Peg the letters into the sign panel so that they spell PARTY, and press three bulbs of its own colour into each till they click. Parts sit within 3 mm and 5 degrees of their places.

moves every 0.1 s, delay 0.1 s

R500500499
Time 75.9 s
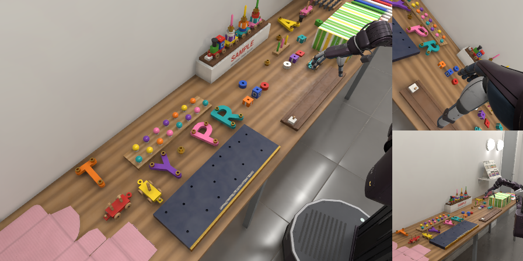C553 R623681462500600500410500544081t513490603i518589604m503590605r489590602l476588586e704662470

R500498499
R500492499e500493500
R499484499e500485500
R499477499e500478500
R499472499e499475499
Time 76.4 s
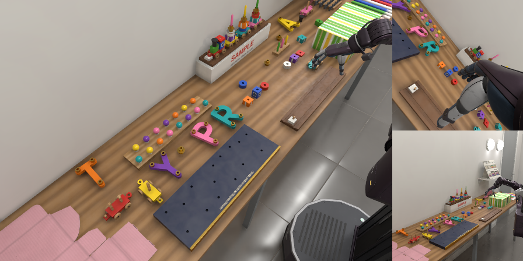C553 R623679462500600500410500544081t513490603i518589604m503590605r489590602l476588586e704659470

R500472499e500475500
R500473499e500475500
R500476499e500477501
R499476499e500477501
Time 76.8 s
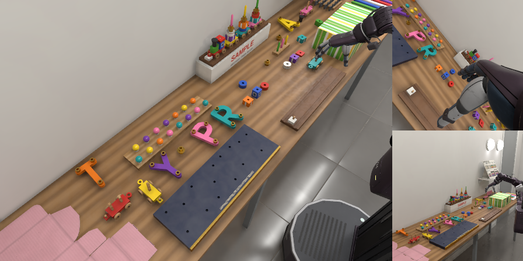C553 R623670462500600500410500544081t513490603i518589604m503590605r489590602l476588586e704650470

R499476499e500477500
R499477499e501477500
R500477498e501478500
R500478498e501478501
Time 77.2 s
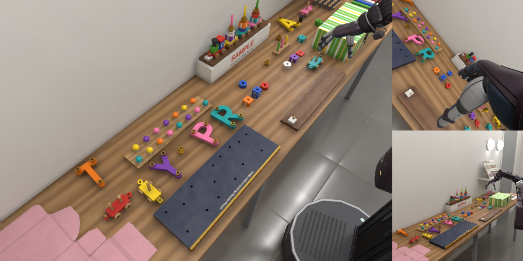C553 R623659462500600500410500544081t513490603i518589604m503590605r489590602l476588586e704641470

R500478499e501478501
R499481499e501479502
R499487499e501484502
hold
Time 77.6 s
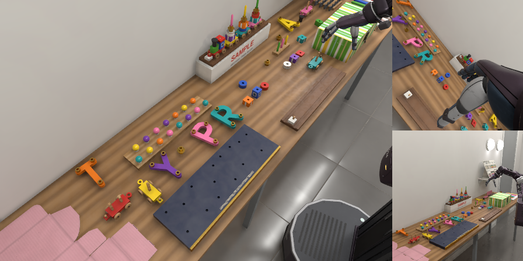C553 R623651462500600500410500544081t513490603i518589604m503590605r489590602l476588586e704632470

hold
R500499499
hold
hold
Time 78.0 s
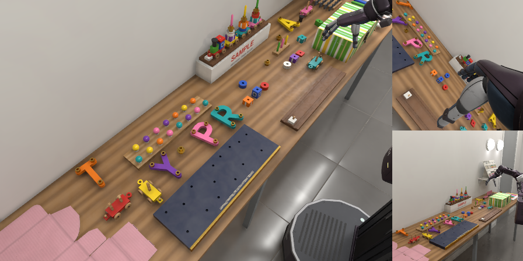C553 R623650462500600500410500544081t513490603i518589604m503590605r489590602l476588586e704630470

hold
Rr500499500
Ri501500500r500485501l500495502
Ri502500500m501500500r501459492l503472506
Rm502500500r502448467l506450491
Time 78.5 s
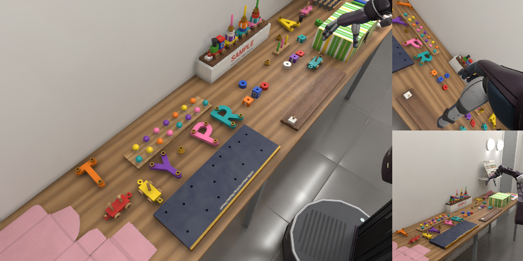C553 R623650462500600500410500544081t513490603i518589604m503590605r489585603l476586587e704630470

Rr502464457l505453467
Rr501487465l501476462
Rl501496476
Rl500502491
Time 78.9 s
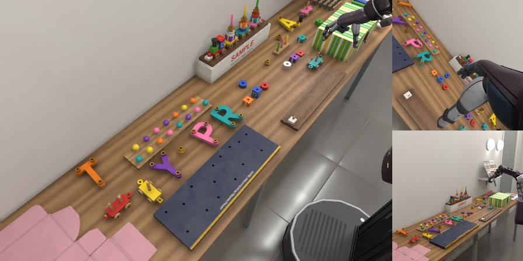C553 R623650462500600500410500544081t513490603i520589604m505590605r491534561l481531560e704630470

Rr500500498l500500496
R499501499l501500498
R498502498500498499500l501500499
R496505497500496499500
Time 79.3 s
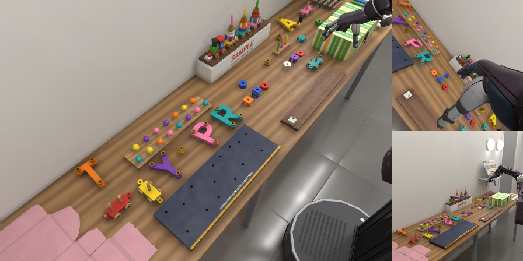C553 R623650462500600500410500544081t513489603i520589604m505590605r491534556l482533550e704630470

R493508495500493499500e493508509
R491512494500491498500e490512512
R490515494499489498500e487515515
R489518493499488498500e487517515
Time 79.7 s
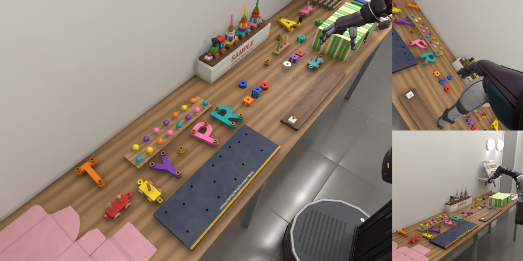C553 R621653460502600500407502537081t513489603i520589604m505590605r491534556l482533550e701632473

R489520493499486499500e486520517
R489523492499485499500e485524518
R489524493498484500500e486528518
R490525495497484501500e487532518
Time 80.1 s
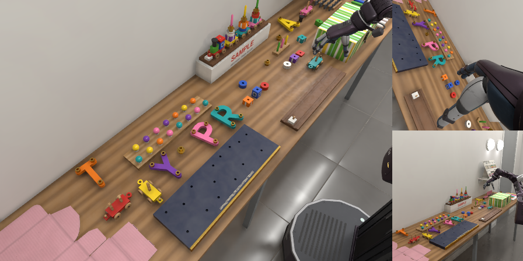C553 R617659458504600499403504523081t513489603i520589604m505590605r491534556l482533550e696639478

R492525497497483501500e490535518
R495526499498484502500e493537517
R497526501498485503500e497538515
R499526504498487504500e501540514
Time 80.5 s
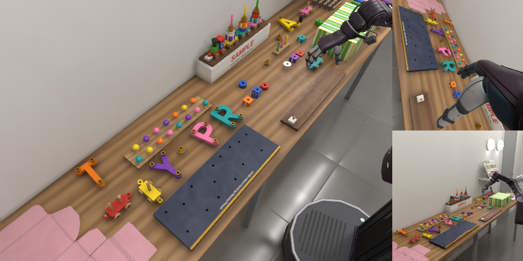C553 R614670457503600497400503498081t513489603i520589604m505590605r491534556l482533550e691651485

R501525507499488505500e505540512
R504525510500490506500e509539509
R507525512501491506500e514536506
R509524514502493505500e516533504
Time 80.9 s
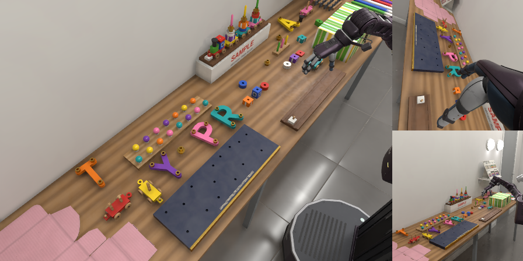C553 R614680460498600495402497482081t513489603i520589604m505590605r491534556l482533550e692666489

R511522516504494505500e519529502
R512521517505496504500e522526501
R514520518507497504500e523521499
R515517518508497503500
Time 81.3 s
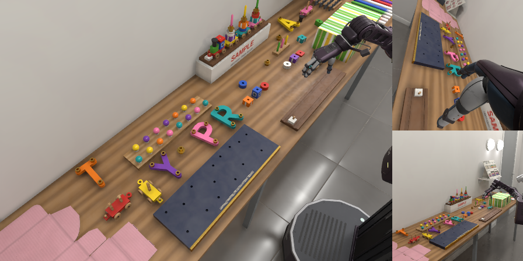C553 R617688466491600499404491474081t513489603i520589604m505590605r491534556l482533550e699677491

R516515517509497502500
R515513516510498501500
R515511515510498500500
R513509514510498500500
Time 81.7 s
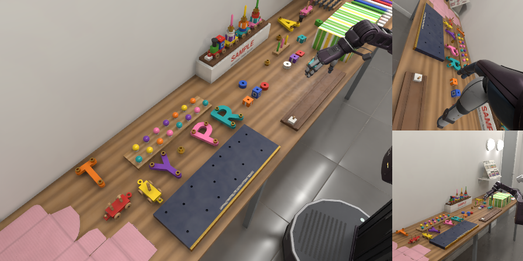C553 R623694473487599510405491470081t513489603i520589604m505590605r491534556l482533550e709680489

R512507512509498499500
R511506509509498499500
R509504507509497499500e511499497
R507503506507498499500e508499498
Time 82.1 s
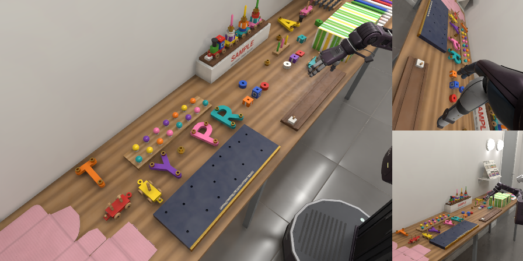C553 R628698479487597521406495466081t513489603i520589604m505590605r491534556l482533550e715680487

R505502505506498499500e506499499
R504501503504499499500e505499499
R502500501503499499500e503499500
Re501500500
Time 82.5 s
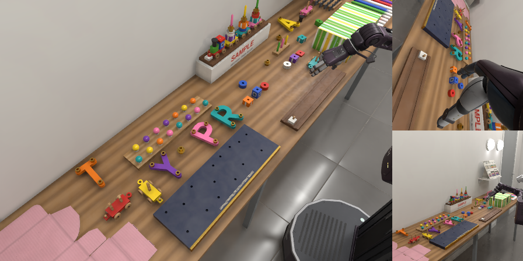C553 R630698481488595529407499464081t513489603i520589604m505590605r491534556l482533550e718680487

Re501500500
Re501500500
Re502501499
R500500499e501500500
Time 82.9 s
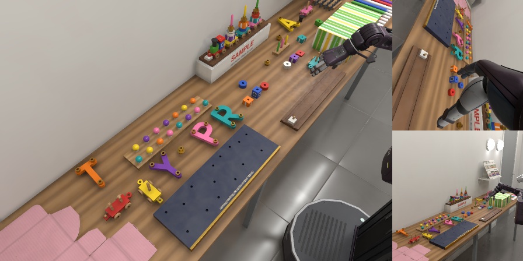C553 R630698482488595530407500463081t513489603i520589604m505590605r491534556l482533550e718679487

hold
hold
B500499501
B500493503
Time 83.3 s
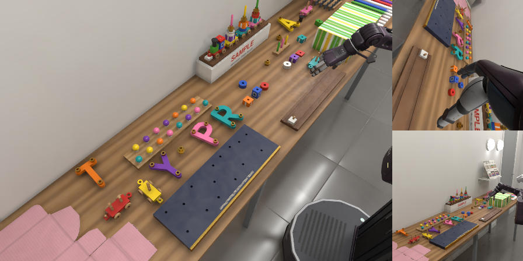C553 R630699482488595530407500463081t513489603i520589604m505590605r491534556l482533550e718680487

B499484506
B498474510
B498465514
B498457517
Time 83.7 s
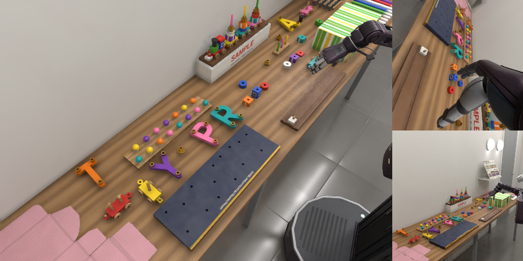C553 R632698487488595530408500461081t513489603i520589604m505590605r491534556l482533550e719680492

B498450519
B498445521
B498440523
B498438525
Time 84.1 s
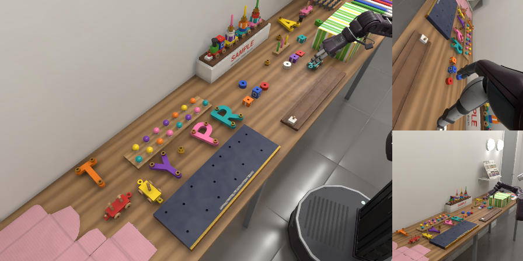C553 R635698502486595529410500456081t513489603i520589604m505590605r491534556l482533550e721680511

B497438525
B497439524
B498442522
B498447521
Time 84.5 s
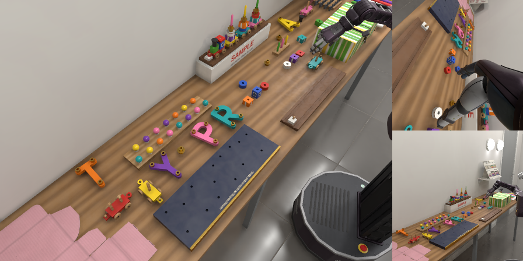C553 R638699521484595528413500450081t513489603i520589604m505590605r491534556l482533550e723680535

B498452519
B498459517
B498467513
B499476509
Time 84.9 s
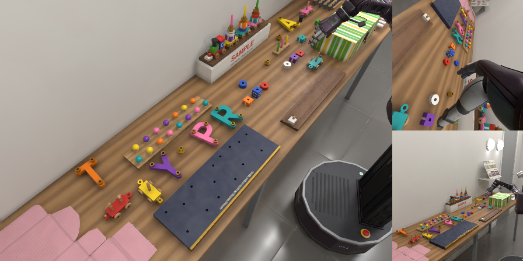C553 R639699535482595527416500445081t513489603i520589604m505590605r491534556l482533550e723680555

B499486505
B499494503
B498493503
B496484506
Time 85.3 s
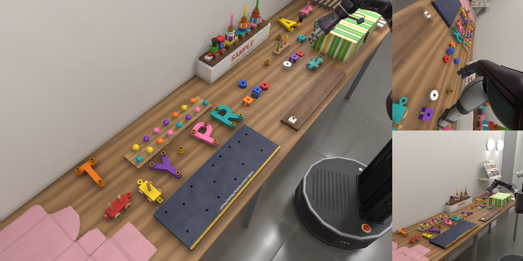C553 R639699538482595527417500444081t513489603i520589604m505590605r491534556l482533550e723680562

B492473511
B489464516
B488456519
B487450521
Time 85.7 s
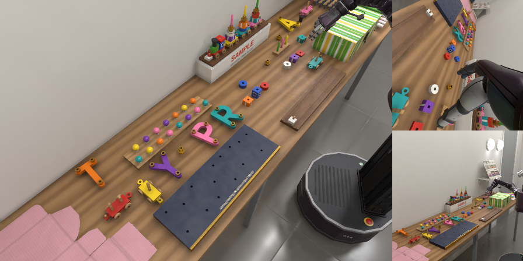C553 R642699546481595526419500441081t513489603i520589604m505590605r491534556l482533550e725680570

B485444523
B484441525
B483438526
B483438526
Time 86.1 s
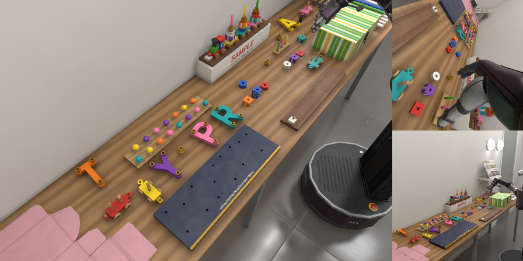C553 R646699562479595525423500436081t513489603i520589604m505590605r491534556l482533550e727680591

B484440525
B485444523
B486449521
B488455519
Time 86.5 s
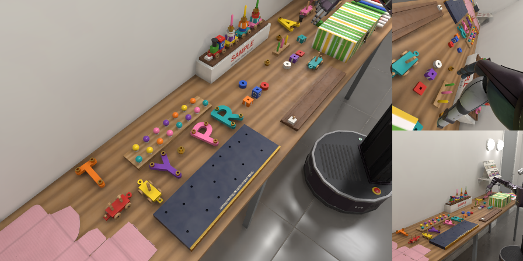C553 R650699578478595523428500431081t513489603i520589604m505590605r491534556l482533550e728680613

B490463516
B492472512
B495482508
B498491504
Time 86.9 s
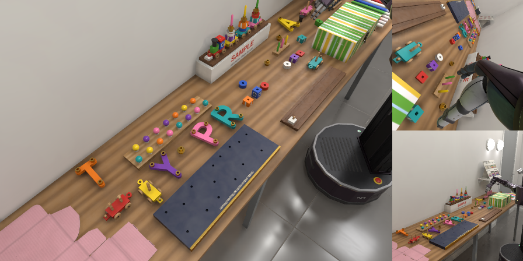C553 R651699588477595522431500428081t513489603i520589604m505590605r491534556l482533550e728680628

hold
hold
hold
hold
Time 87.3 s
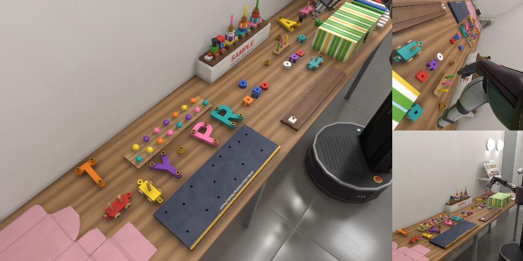C553 R651698588477595522431500427081t513489603i520589604m505590605r491534556l482533550e728680630

R497498511501500499500t500504501i500495501m500495500
R492497521502501498500t500505501
R486500535503502497500
R481505544504503496500
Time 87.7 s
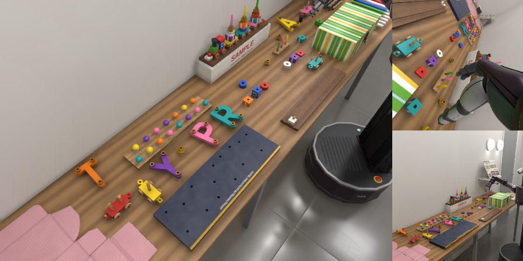C553 R649698594478595524431502428079t513494604i520584605m505585605r491534556l482533550e728680630

R477513548506503495500
R475520545507504494500
R474528540507504494500
R474533536507504494500
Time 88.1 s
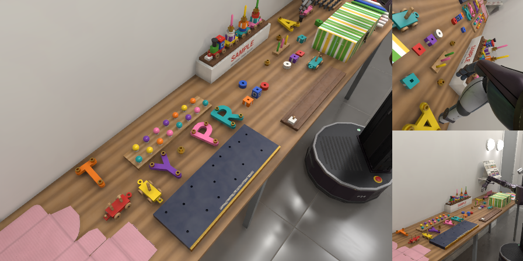C553 R641703612486594530428511431077t513494604i520584605m505585605r491534556l482533550e723682629

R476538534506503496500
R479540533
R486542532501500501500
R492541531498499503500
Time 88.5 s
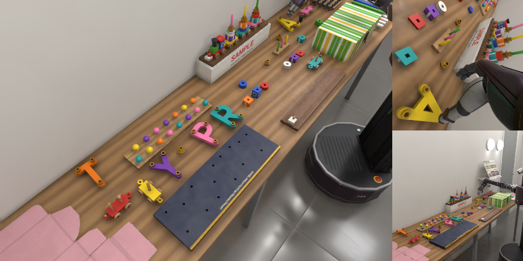C553 R632718625492593536427519434078t513494604i520584605m505585605r491534556l482533550e716686628

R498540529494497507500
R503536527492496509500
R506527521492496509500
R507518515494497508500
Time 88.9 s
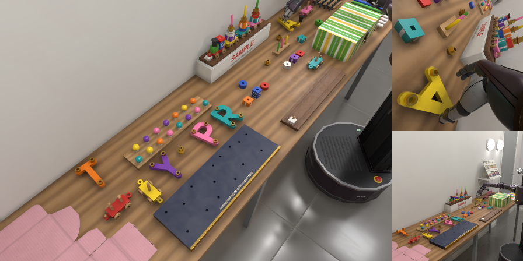C553 R631732636483595528429507430078t513494604i520584605m505585605r491534556l482533550e717689628

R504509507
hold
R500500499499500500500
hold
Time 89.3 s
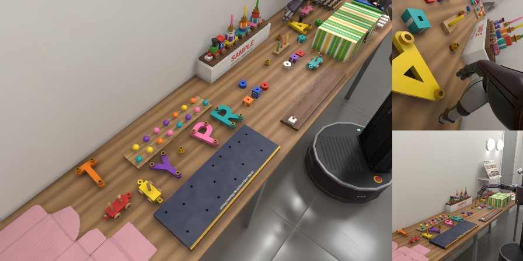C553 R632736638477595523430500429078t513494604i520584605m505585605r491534556l482533550e720690628

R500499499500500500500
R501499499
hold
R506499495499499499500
